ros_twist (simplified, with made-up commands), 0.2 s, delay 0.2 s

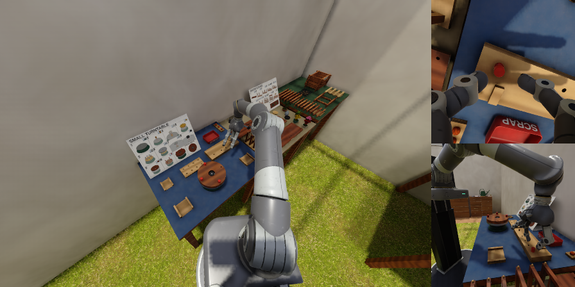R 778 -65 887, -5 3 -100, -81 59 6, 38, tips 0 -32 176, 30 125 157, 0 29 178, -30 125 157. Base. Camera 19 150 1703, 66 -6 -75, -9 -100 0

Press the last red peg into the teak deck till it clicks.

twist: {linear: {x: 0.000, y: 0.000, z: 0.000}, angular: {x: 0.00, y: 0.00, z: 0.00}}
gripper: {position: 0.038}
thumb: {thumb_x: 0.000, thumb_y: 0.000, thumb_z: 0.000}
index: {index_x: 0.000, index_y: 0.000, index_z: 0.000}
middle: {middle_x: 0.000, middle_y: 0.000, middle_z: 0.000}
ring: {ring_x: 0.000, ring_y: 0.000, ring_z: 0.000}
cmd_vel: {linear: {x: 0.000, y: 0.000}, angular: {z: 0.00}}
